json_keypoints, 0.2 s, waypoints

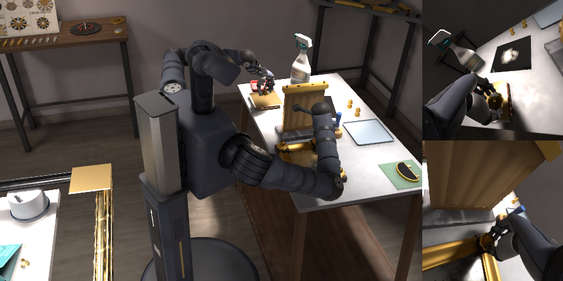R 601 -22 802, -1 0 -100, 90 44 -1, 16, tips 14 32 124, 21 64 125, 4 62 124, -12 59 122, -28 61 109. L 607 337 851, 0 0 -100, -100 1 0, 40, tips 15 -20 124, 21 -74 126, 4 -75 125, -12 -69 122, -28 -71 109. Base. Camera -561 -975 1887, 44 67 -60, 83 -56 -2
{"right": {"points": [602.3, -22.0, 922.1, 584.8, -29.7, 802.2, 617.5, -13.8, 802.0], "thumb": [13.7, 31.6, 124.0], "index": [21.1, 64.4, 125.5], "middle": [4.1, 61.6, 124.3], "ring": [-12.5, 59.2, 121.6], "little": [-27.7, 61.1, 109.2]}, "left": {"points": [607.5, 336.8, 970.7, 577.6, 337.0, 850.7, 637.2, 336.6, 850.7], "thumb": [15.3, -20.0, 124.0], "index": [20.9, -74.2, 125.6], "middle": [3.7, -74.8, 125.1], "ring": [-12.1, -68.5, 121.6], "little": [-27.8, -70.6, 109.2]}, "base": [0.0, 0.0, 0.000]}

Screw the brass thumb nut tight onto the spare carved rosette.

{"right": {"points": [602.4, -20.0, 923.2, 591.5, -21.2, 803.2, 613.3, -19.7, 803.2], "thumb": [17.5, 43.6, 120.0], "index": [21.0, 56.5, 122.5], "middle": [4.2, 60.0, 123.6], "ring": [-12.5, 59.6, 121.6], "little": [-27.7, 61.5, 109.2]}, "left": {"points": [607.5, 337.2, 970.4, 585.2, 337.3, 850.4, 629.8, 337.0, 850.4], "thumb": [16.6, -34.3, 121.1], "index": [20.8, -64.8, 123.6], "middle": [4.1, -70.2, 124.1], "ring": [-12.2, -69.4, 121.6], "little": [-27.7, -71.1, 109.1]}}
